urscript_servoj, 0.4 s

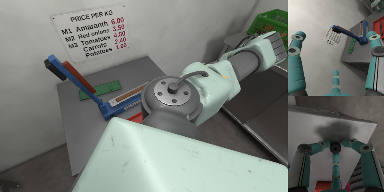R joints 88 130 -139 98 -109 46 25, -42 -621 17, 1 0 -100, -39 92 0, 34, tips 0 -25 147, 22 13 147, -22 13 147. L joints 90 52 -94 105 -16 48 142, 458 45 444, -9 -99 -7, -91 11 -41, 142, tips 0 82 147, 71 -41 147, -71 -41 147. Torso joints 480. Base. Head -73 51. Camera 45 -74 690, 19 -60 -77, -95 -30 0
servoj([1.5345, 2.2744, -2.4275, 1.7056, -1.8995, 0.7965, 0.4359]) # right
rq_move(193) # right
set_thumb([0.000, -0.025, 0.147]) # right
set_index([0.022, 0.013, 0.147]) # right
set_middle([-0.022, 0.013, 0.147]) # right
servoj([1.5650, 0.9058, -1.6384, 1.8391, -0.2726, 0.8464, 2.4720]) # left
rq_move(0) # left
set_thumb([0.000, 0.082, 0.147]) # left
set_index([0.071, -0.041, 0.147]) # left
set_middle([-0.071, -0.041, 0.147]) # left
set_torso([0.480])
set_base([0.000, 0.000, 0.0000])
set_head([-1.2671, 0.8840])

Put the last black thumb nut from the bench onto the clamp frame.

rq_move(238) # right
set_thumb([0.000, -0.018, 0.147]) # right
set_index([0.016, 0.010, 0.147]) # right
set_middle([-0.016, 0.009, 0.147]) # right
